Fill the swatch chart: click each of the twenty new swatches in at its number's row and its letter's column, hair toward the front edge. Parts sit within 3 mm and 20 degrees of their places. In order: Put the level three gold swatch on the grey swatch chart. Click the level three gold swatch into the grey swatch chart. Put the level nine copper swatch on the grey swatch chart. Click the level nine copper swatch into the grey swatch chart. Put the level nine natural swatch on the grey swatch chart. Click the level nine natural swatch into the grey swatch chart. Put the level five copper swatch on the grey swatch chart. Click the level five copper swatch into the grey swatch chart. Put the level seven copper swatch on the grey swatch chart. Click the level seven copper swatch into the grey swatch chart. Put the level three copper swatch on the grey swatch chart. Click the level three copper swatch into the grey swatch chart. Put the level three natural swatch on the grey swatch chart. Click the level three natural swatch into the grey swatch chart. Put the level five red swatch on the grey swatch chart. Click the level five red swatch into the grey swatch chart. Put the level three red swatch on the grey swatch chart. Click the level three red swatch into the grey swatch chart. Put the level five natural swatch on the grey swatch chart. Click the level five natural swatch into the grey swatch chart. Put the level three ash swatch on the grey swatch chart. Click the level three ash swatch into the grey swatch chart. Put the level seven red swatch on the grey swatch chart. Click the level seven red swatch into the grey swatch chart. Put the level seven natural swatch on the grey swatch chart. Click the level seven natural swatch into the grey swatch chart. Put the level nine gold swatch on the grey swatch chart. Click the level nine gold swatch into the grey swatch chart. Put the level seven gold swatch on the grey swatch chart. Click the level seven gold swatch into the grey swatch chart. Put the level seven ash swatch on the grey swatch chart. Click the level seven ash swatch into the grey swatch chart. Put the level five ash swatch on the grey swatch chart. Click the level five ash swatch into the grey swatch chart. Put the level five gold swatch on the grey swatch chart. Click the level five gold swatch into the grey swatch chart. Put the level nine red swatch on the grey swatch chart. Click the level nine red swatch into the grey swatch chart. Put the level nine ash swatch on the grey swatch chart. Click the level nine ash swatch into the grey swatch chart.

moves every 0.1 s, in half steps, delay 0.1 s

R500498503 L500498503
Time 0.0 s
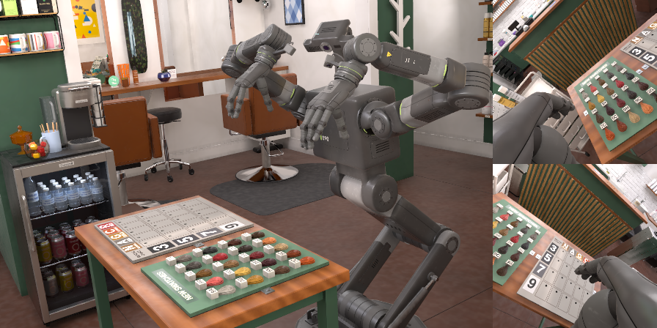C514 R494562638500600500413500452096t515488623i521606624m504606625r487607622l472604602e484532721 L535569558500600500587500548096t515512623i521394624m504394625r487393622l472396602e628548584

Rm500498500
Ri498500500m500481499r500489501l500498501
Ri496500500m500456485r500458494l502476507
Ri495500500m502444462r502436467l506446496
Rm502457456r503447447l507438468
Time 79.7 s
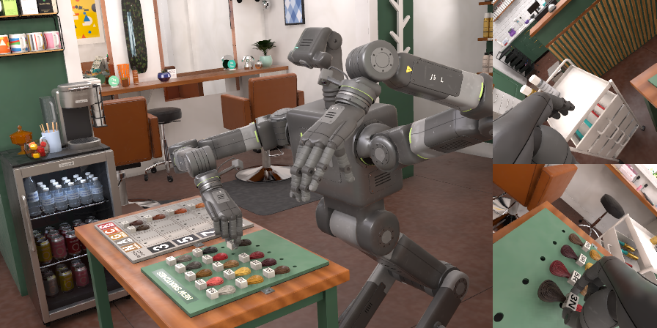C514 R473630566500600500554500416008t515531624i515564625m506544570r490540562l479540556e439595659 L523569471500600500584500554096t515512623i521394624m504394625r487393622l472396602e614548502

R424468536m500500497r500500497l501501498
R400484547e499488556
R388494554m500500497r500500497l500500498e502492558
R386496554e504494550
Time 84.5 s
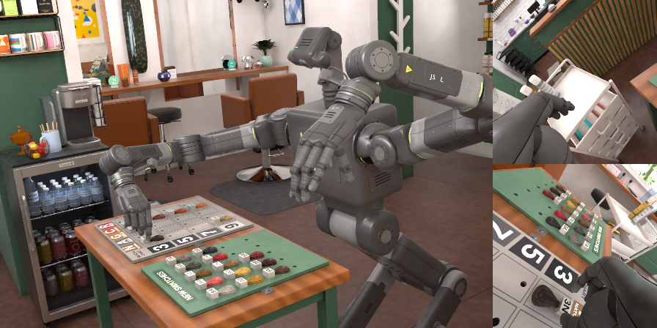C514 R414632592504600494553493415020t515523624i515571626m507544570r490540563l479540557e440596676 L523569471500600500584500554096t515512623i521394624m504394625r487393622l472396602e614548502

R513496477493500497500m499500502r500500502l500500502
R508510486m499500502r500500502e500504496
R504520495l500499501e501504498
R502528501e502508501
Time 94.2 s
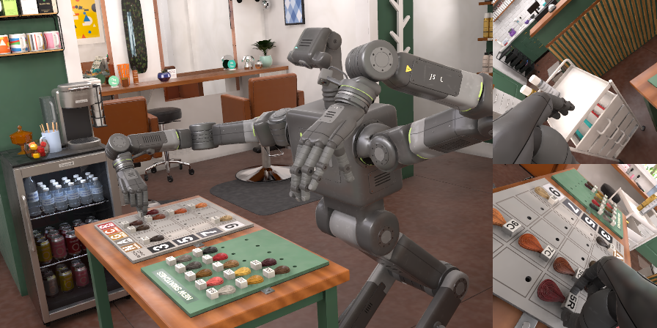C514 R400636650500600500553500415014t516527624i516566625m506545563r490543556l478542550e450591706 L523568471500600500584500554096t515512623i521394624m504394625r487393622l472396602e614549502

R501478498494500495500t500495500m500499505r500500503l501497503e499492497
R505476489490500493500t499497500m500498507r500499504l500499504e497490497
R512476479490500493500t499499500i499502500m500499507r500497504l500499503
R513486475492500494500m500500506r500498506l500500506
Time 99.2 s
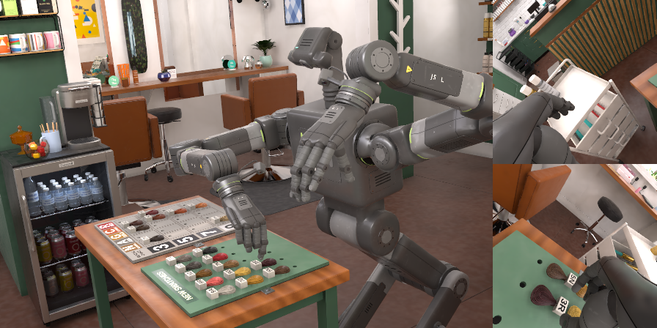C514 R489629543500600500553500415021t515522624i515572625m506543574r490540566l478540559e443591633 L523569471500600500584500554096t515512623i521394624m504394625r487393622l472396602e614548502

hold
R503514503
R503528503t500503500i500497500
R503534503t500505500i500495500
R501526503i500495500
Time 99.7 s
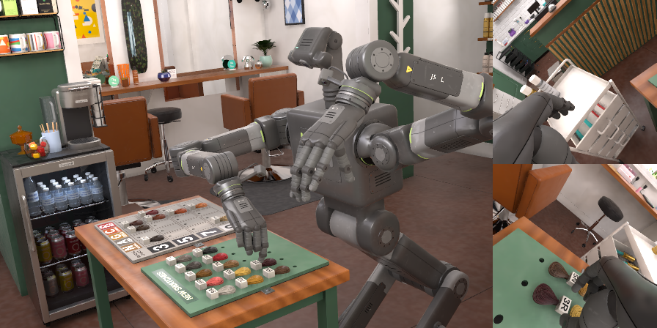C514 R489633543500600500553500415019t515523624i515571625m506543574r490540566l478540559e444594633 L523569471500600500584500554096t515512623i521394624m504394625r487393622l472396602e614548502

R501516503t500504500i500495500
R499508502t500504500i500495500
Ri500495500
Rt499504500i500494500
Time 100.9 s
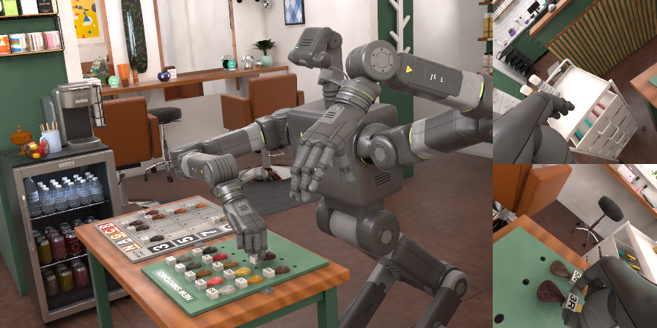C514 R489631543500600500553500415009t515529624i516563625m506544569r490540561l479540555e443592635 L523569471500600500584500554096t515512623i521394624m504394625r487393622l472396602e614548502

R431468565e476484573
R411484585m500500497r500500497l500501498e476492597
R402494594e481500605
R402500594m500500497r500501498l500501498e489506602
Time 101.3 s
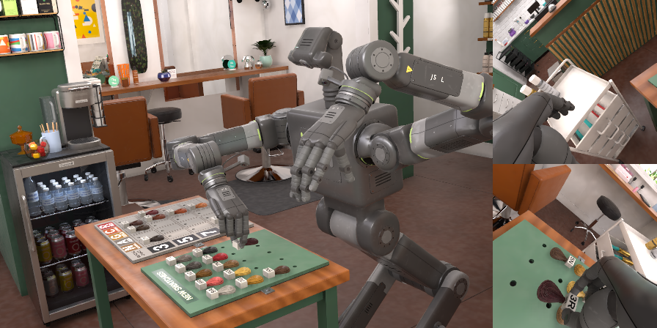C514 R474626557500600499553499415009t515529624i516563625m506544566r491540559l479540553e438590653 L523568471500600500584500554096t515512623i521394624m504394625r487393622l472396602e614548502

R401500592e496504597
R402498592
R401498593m500501499r499501499l500501499
R402498594
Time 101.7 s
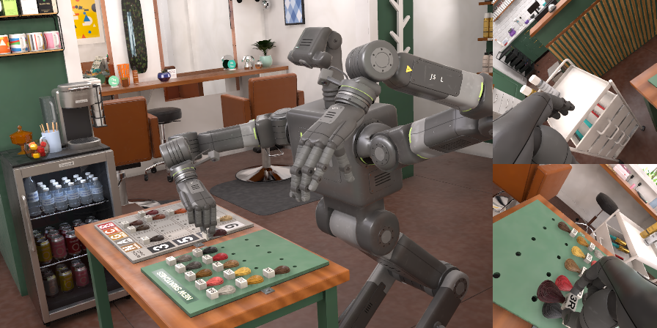C514 R454626575500600499553499415009t515529624i516563625m507544564r491541557l479541552e438592673 L523569471500600500584500554096t515512623i521394624m504394625r487393622l472396602e614548502

R402498594
R401498593502498501500r500502499e512492560
R401500593e513490554
R401498592e512492545
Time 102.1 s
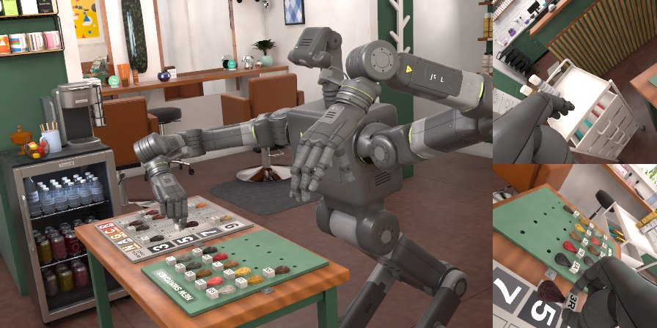C514 R434626594500600500553500415009t515529624i516563625m507545563r490542556l478542551e441591686 L523569471500600500584500554096t515512623i521394624m504394625r487393622l472396602e614548502

R401498592e510494535
R403498592e507492523
R401498592e505492513
R401498593e499490502
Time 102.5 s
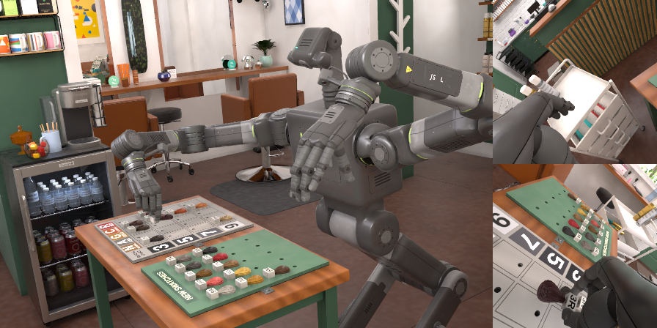C514 R414626612500600500553500415009t515529624i516563625m507545563r490543556l478542551e443589691 L523568471500600500584500554096t515512623i521394624m504394625r487393622l472396602e614548502

R401500592e497490492
R402500590
R411502580
R425506569
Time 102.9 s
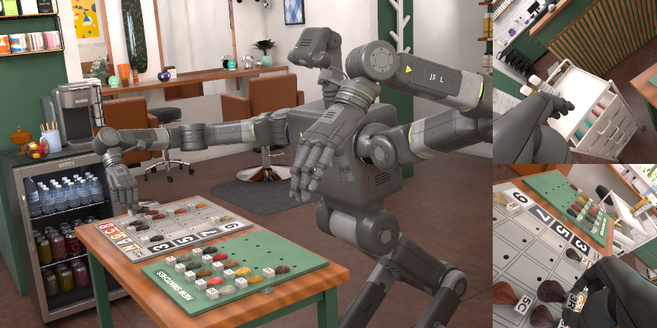C514 R394626630501600500553499415009t515529624i516563625m507545563r490543556l478542551e441588687 L523569471500600500584500554096t515512623i521394624m504394625r487393622l472396602e614549502

R450514548
R470520528
R488516512
R496504505
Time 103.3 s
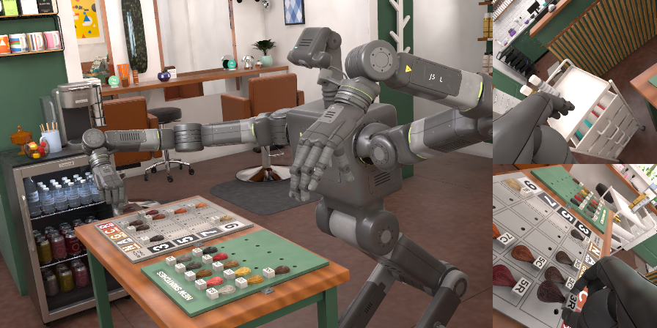C514 R384630639500600500553499415009t515529624i516563625m507545563r490543556l478542551e439587681 L523569471500600500584500554096t515512623i521394624m504394625r487393622l472396602e614549502

hold
hold
hold
hold
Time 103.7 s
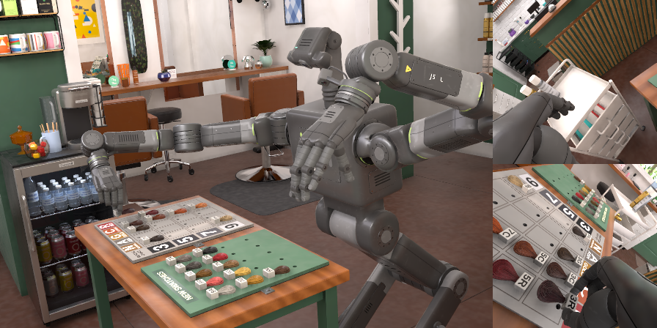C514 R384630639500600500553500415009t515530624i516563625m507545563r490543556l478542551e439587681 L523569471500600500584500554096t515512623i521394624m504394625r487393622l472396602e614549502

hold
R503498499
hold
hold
R502498501
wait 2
R504506506t503516495
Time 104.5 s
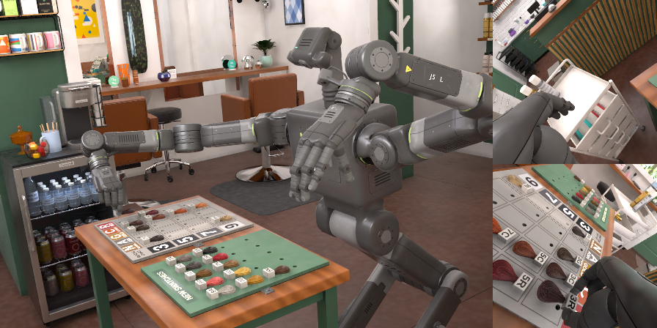C514 R384630639500600500553500415009t515530624i516563625m507545563r490543556l478542551e439587681 L523569471500600500584500554096t515512623i521394624m504394625r487393622l472396602e614548502

R504514511
R503516508
R503514503
R502512501
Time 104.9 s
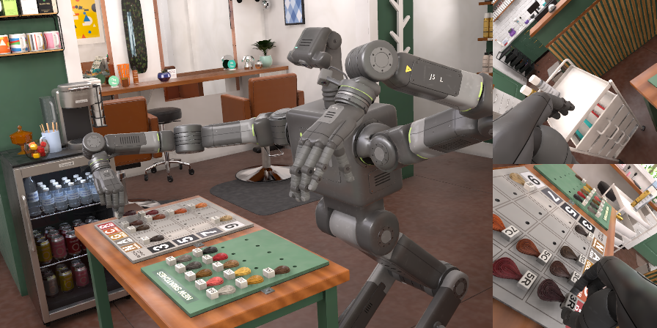C514 R384633640500600500553500415009t517530624i516563625m507545563r490543556l478542551e440589682 L523569471500600500584500554096t515512623i521394624m504394625r487393622l472396602e614548502

R502510501
R501510503
R501508503
hold
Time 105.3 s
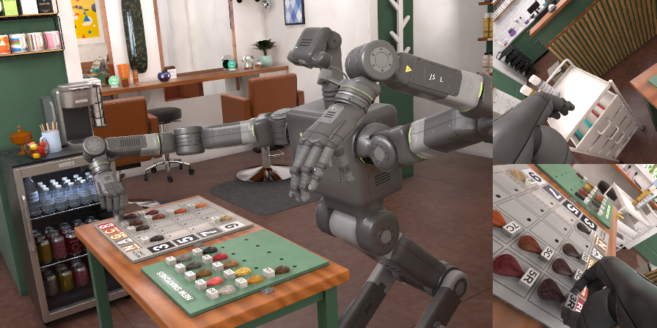C514 R384635640500600500553500416009t517530624i516563625m507545563r490543556l478542551e440590682 L523569471500600500584500554096t515512623i521394624m504394625r487393622l472396602e614548502

R502500501
hold
hold
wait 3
R503498503
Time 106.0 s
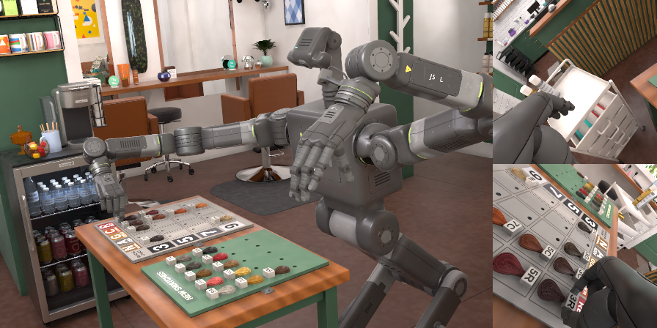C514 R384636640500600500553500415009t517530624i516563625m507545563r490543556l478542551e440590682 L523569471500600500584500554096t515512623i521394624m504394625r487393622l472396602e614548502

hold
hold
hold
Rt500508498i501492498
R501500503t501500500i500499500
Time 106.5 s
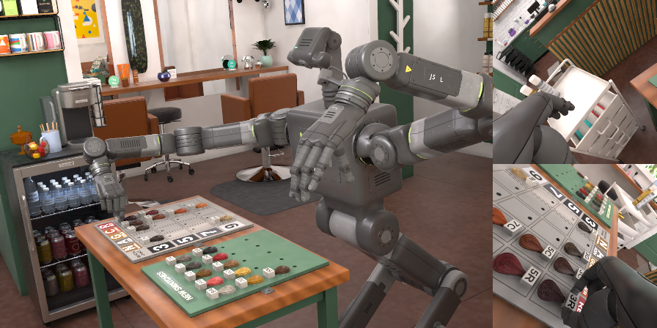C514 R384636640500600500553500415009t516530624i516563625m507545563r490543556l478542551e440590682 L523569471500600500584500554096t515512623i521394624m504394625r487393622l472396602e614549502

Rt500499500i500501500
Rt500498500i500501500
R502496501t500498500i500502500
R502494501498500499500t500497500i500502500
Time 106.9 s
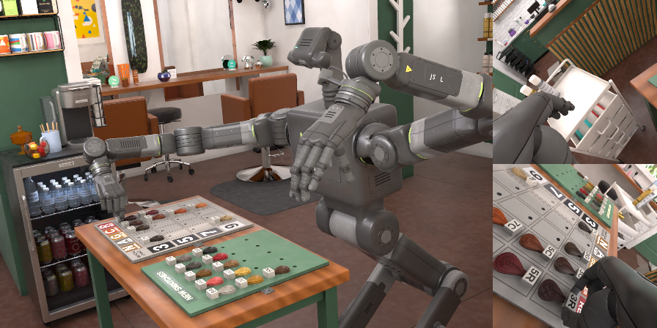C514 R384636640500600500553500415012t516528624i515566626m507545563r490543556l478542551e440590682 L523569471500600500584500554096t515512623i521394624m504394625r487393622l472396602e614549502

R501486498496500498500t500495500i500506499m500500503r500499504l500499503
R502478496493500497500m500499507
R506474487492500494500t499497500i500504500m500499509r500498507l501498506
R511476481490500493500m500499507l500499503
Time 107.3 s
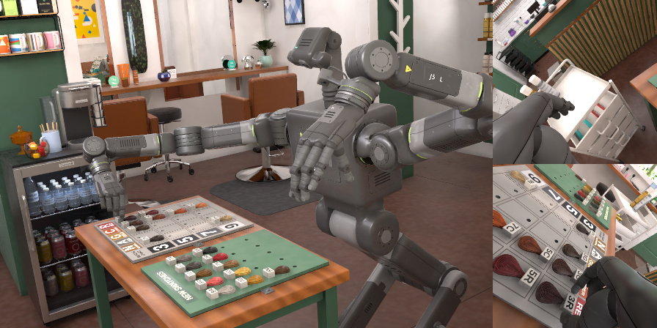C514 R385634640502600497553497416019t516523624i515571625m507544568r490542559l478541553e440589681 L523569471500600500584500554096t515512623i521394624m504394625r487393622l472396602e614548502

R513484475490500493500m500500504r500500504l500500503
R512496479493500497500i500499500m500500502r500500502l500500502
R509510484m500500502r500500502
R505520494498500499500
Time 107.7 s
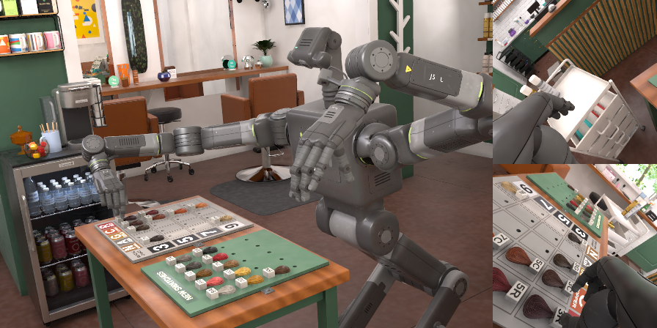C514 R387632635505600492553490416020t515523624i515572626m507543573r490541564l478540557e440590681 L523569471500600500584500554096t515512623i521394624m504394625r487393622l472396602e614548502

R503528499r500500502l500500501e500506500
R502540501
R500540500
Rt501500501r500499500l501499501
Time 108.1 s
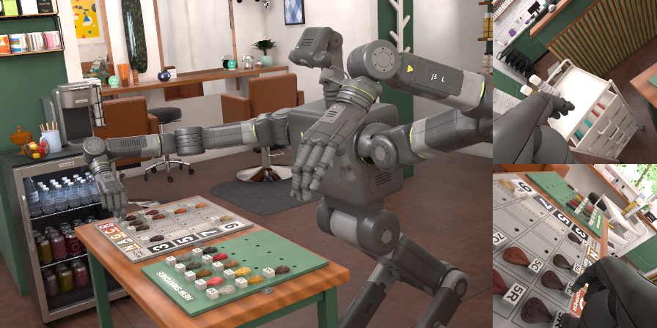C514 R387633634504600491553490416020t514522623i515572625m507543574r490541566l478540559e440590681 L524568471500600500584500554096t515512623i521394624m504394625r487393622l472396602e614549502

Rt501499502
hold
hold
R500510500t500499502
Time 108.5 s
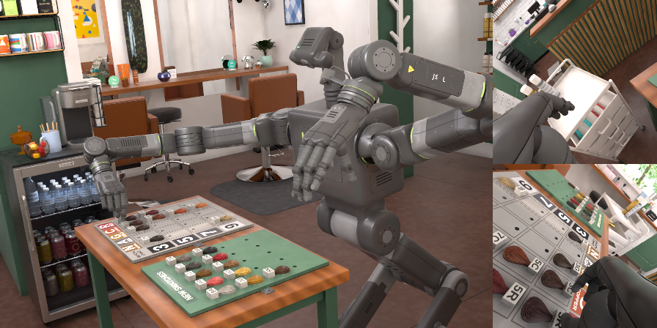C514 R387633634504600492553491416020t515523624i515572625m507543574r490540566l479539559e440590681 L524569471500600500584500554096t515512623i521394624m504394625r487393622l472396602e614548502

R502484501
R506472496
R517464488
R539472467t500501499
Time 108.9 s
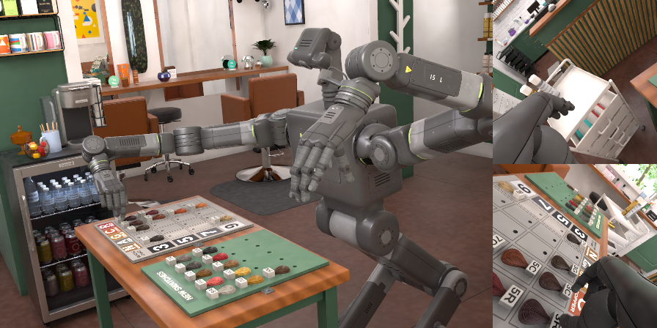C514 R387630633506600492553490416021t515521625i515572625m507543574r490540566l479539559e440589683 L522569471500600500584500554096t515512623i521394624m504394625r487393622l472396602e614549502

R562482447499500502500
R581492427502500501500e515508540
R593496415502500501500
R599500407502500501500
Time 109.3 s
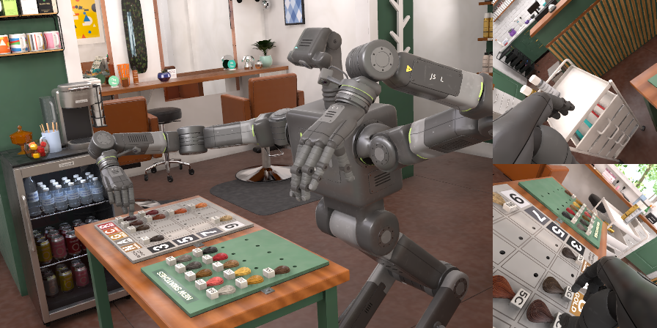C514 R400627622505600493553491416020t515523624i515572625m507543574r490540566l479539559e442590690 L523568471500600500584500554096t515512623i521394624m504394625r487393622l472396602e614548502

R602500406
R602498406502500501500
R601498407e493504477
R602498406502500501500e489500466
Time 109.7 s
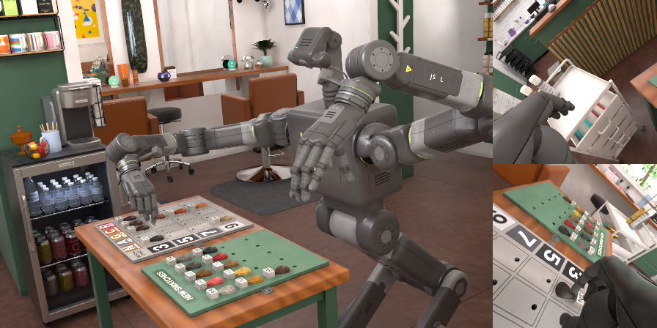C514 R420627603504600495553493416020t515522624i515572625m507543574r490540566l479539559e442593688 L523569471500600500584500554096t515512623i521394624m504394625r487393622l472396602e614548502

R599498407e488502455
R599498407501500503500e487504446
R601498407e488502435
R601498407e488500424
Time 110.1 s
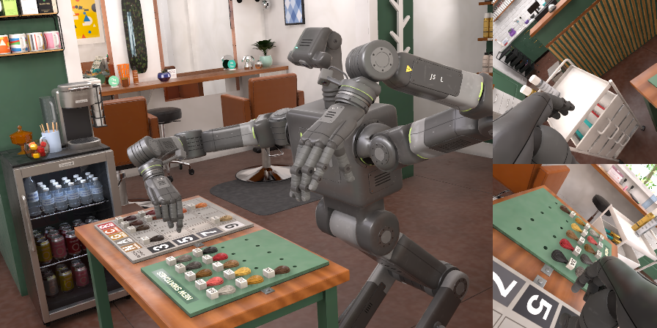C514 R441627583502600496553495416020t515522624i515572625m507543574r490540566l479539559e439593677 L523568471500600500584500554096t515512623i521394624m504394625r487393622l472396602e614548502

R600498409502502501500e491498417
R599498408e495494405
R599496408502500501500
R600498409
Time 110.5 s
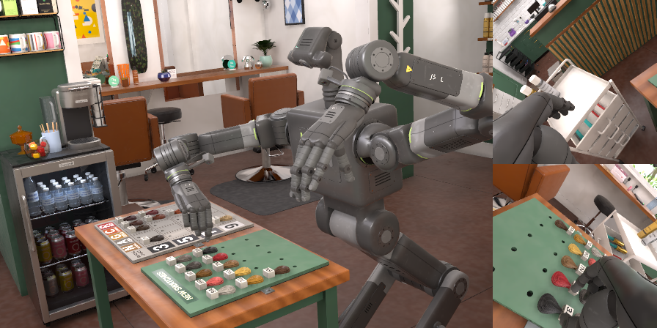C514 R461627565502600498553497415020t515522624i515572625m507543574r490540566l479539559e438592658 L523569471500600500584500554096t515512623i521394624m504394625r487393622l472396602e614548502

R601498407499500502500
R600500411501500503500
R597498412e531484389
R589498420
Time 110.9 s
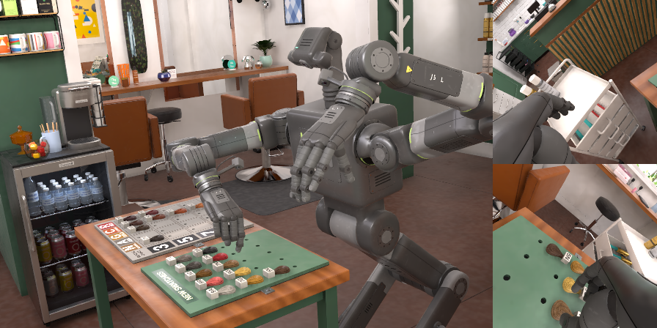C514 R481627546501600499553499415020t515522624i515572625m507543574r490540566l479539559e442590635 L523569471500600500584500554096t515512623i521394624m504394625r487393622l472396602e614548502

R575500431500502500500
R557508451
R536510468499500502500
R517508488
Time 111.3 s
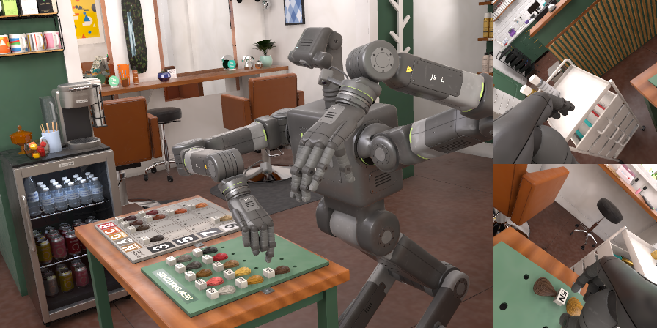C514 R495628533501600500553500415020t515522624i515572625m507543574r490540566l479539559e449590622 L523569471500600500584500554096t515512623i521394624m504394625r487393622l472396602e614548502

R505502498
hold
hold
hold
